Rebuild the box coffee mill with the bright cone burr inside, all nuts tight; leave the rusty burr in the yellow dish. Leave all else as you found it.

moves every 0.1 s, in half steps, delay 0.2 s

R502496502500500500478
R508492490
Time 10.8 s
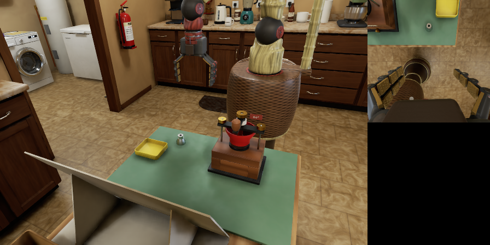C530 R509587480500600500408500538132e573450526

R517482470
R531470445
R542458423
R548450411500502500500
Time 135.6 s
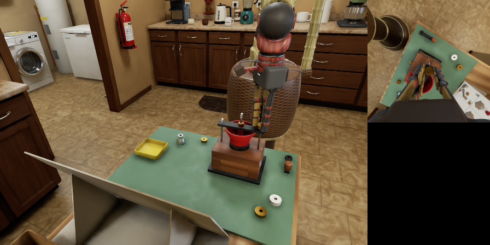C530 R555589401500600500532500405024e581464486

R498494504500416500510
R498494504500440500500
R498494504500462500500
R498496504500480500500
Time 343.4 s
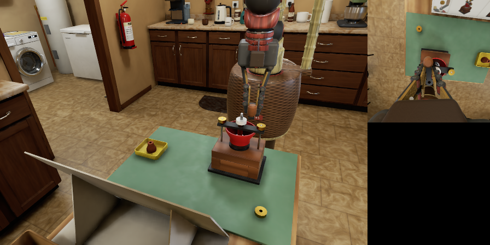C530 R542576399501600500404501528015e576463488

hold
R500500504500498500500
hold
R500498502
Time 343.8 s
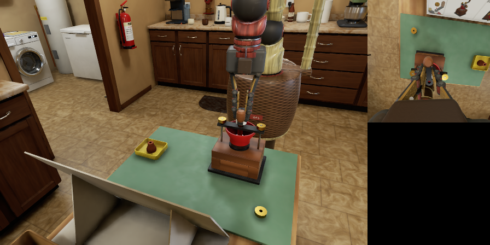C530 R538579399500600500404500527015e575465487

R500498502
hold
hold
hold
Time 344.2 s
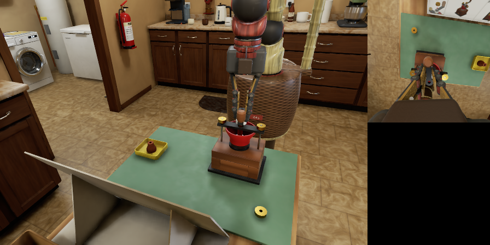C530 R538579399501600500404501527015e575465486

hold
R500500502
R500504502
R500506502
R500506502
R500506504498502500500
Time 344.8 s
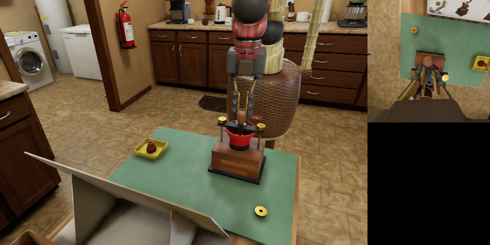C530 R539580399501600500404501527015e575465486

R500506504
R498506504
R500506502
R500508502
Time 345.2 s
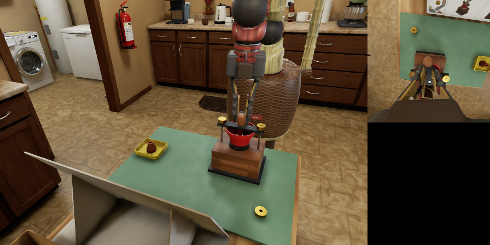C530 R539582399501600500404501527015e575466486

R500506502
R500506502
R500508502
R500496502
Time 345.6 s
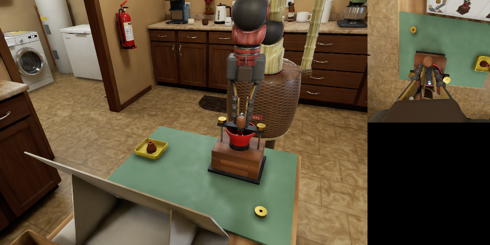C530 R539583399501600500404501527015e574466485

hold
hold
R500496504
hold
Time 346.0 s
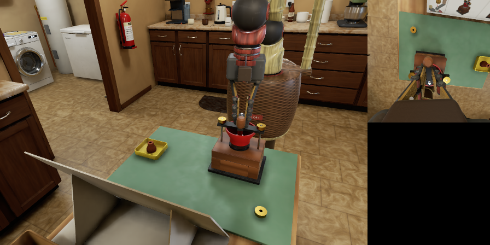C530 R539583398501600500404501527015e574466485

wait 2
R498498502
R496500502500498500500
R498500504
hold
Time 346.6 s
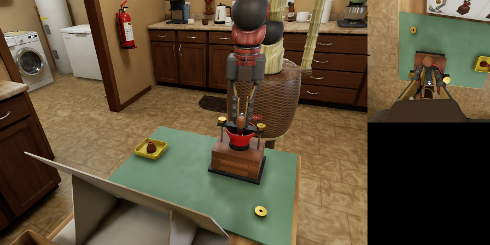C530 R539583399501600500404501527015e574466485

R500494504
R500496502
R500502502
R498506502
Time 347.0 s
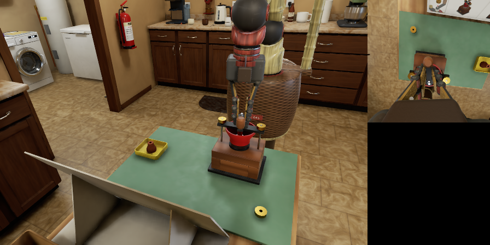C530 R538584399501600500404501526015e574466485

hold
hold
hold
hold
